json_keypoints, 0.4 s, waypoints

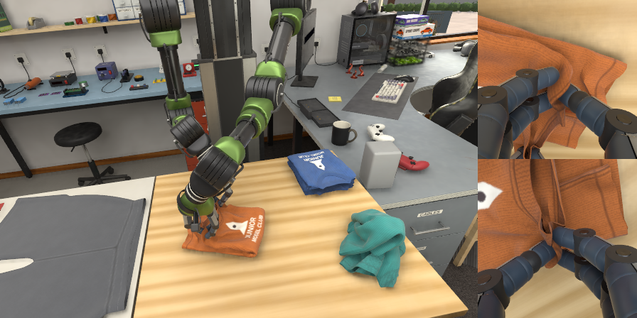R 485 -127 61, 12 -3 -99, -50 -86 -4, 0, tips 0 -9 146, 12 4 146, -12 5 148. L 596 -172 61, -11 6 -99, -15 -99 -5, 0, tips 0 5 146, 12 -7 147, -12 -6 148. Base. Camera 1134 -121 632, -83 9 -55, 15 99 -7
{"right": {"points": [470.3, -123.0, 180.4, 490.3, -118.1, 61.7, 480.2, -135.4, 61.0], "thumb": [0.0, -8.9, 145.6], "index": [11.5, 4.0, 146.2], "middle": [-11.5, 4.8, 147.9]}, "left": {"points": [609.0, -179.4, 180.1, 594.1, -181.7, 60.6, 597.1, -162.0, 61.5], "thumb": [0.0, 4.8, 146.1], "index": [11.5, -7.0, 147.5], "middle": [-11.5, -5.6, 147.6]}, "base": [0.0, 0.0, 0.000]}

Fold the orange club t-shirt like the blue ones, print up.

{"right": {"points": [471.7, -120.3, 186.1, 491.5, -115.6, 67.4, 481.5, -132.9, 66.8], "thumb": [0.0, 18.8, 128.9], "index": [11.5, -15.4, 135.3], "middle": [-11.5, -18.7, 134.5]}, "left": {"points": [610.6, -175.6, 186.1, 595.0, -179.1, 66.7, 598.0, -158.7, 67.5], "thumb": [0.0, -23.2, 128.7], "index": [11.5, 16.4, 135.7], "middle": [-11.5, 18.1, 134.8]}, "base": [0.0, 0.5, 0.001]}
